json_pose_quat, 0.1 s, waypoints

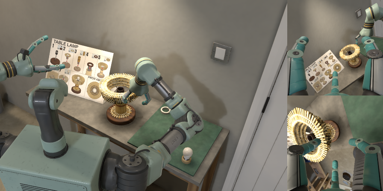R 554 -114 227, 34 25 -91, -90 -20 -39, 83, tips 0 -50 147, 42 24 146, -43 25 146. L 430 202 463, 79 -61 -7, -61 -79 0, 142, tips 0 82 147, 71 -41 147, -71 -41 147. Base. Camera -455 -330 1034, 78 14 -61, 19 -98 3
{"right": {"position": [0.554, -0.114, 0.227], "rotation": [0.208, -0.772, 0.598, -0.058], "gripper": 0.083, "thumb": [0.000, -0.050, 0.147], "index": [0.042, 0.024, 0.146], "middle": [-0.043, 0.025, 0.146]}, "left": {"position": [0.430, 0.202, 0.463], "rotation": [0.222, 0.693, -0.236, 0.644], "gripper": 0.142, "thumb": [0.000, 0.082, 0.147], "index": [0.071, -0.041, 0.147], "middle": [-0.071, -0.041, 0.147]}, "base": [0.000, 0.000, 0.000]}

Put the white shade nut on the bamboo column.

{"right": {"position": [0.543, -0.155, 0.216], "rotation": [0.236, -0.531, 0.814, -0.011], "gripper": 0.082, "thumb": [0.000, -0.050, 0.146], "middle": [-0.042, 0.024, 0.146]}, "left": {"position": [0.430, 0.203, 0.463], "rotation": [0.222, 0.693, -0.236, 0.645]}, "base": [0.000, 0.001, 0.000]}
